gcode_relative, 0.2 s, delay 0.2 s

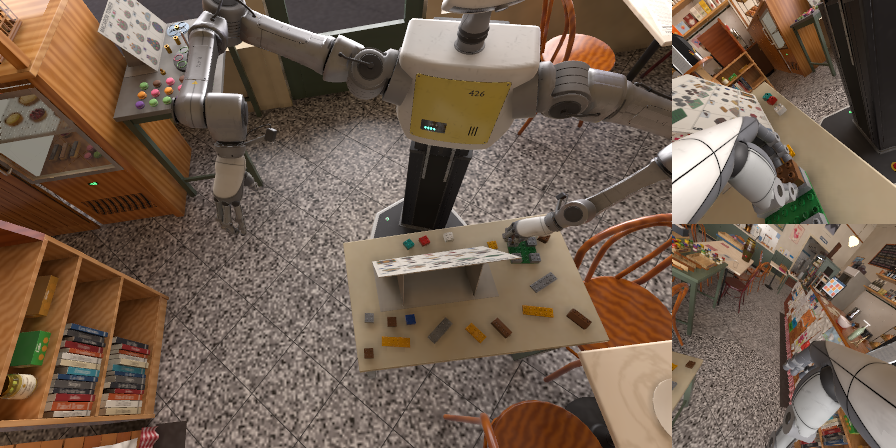R 503 -439 556, 0 0 -100, 100 0 0, 104, tips 9 -10 133, 25 112 135, 6 113 135, -11 113 131. L 178 318 56, 0 0 -100, -25 97 0, 25, tips 15 -29 134, 25 -71 135, 7 -71 135, -11 -47 60. Base. Camera 834 -46 1268, -42 -21 -88, -26 96 -11

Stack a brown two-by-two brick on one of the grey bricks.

T2 G91 G1 X-0.6 Y0.8 Z-1.1 A0.0 B0.0 C0.0 S10.6
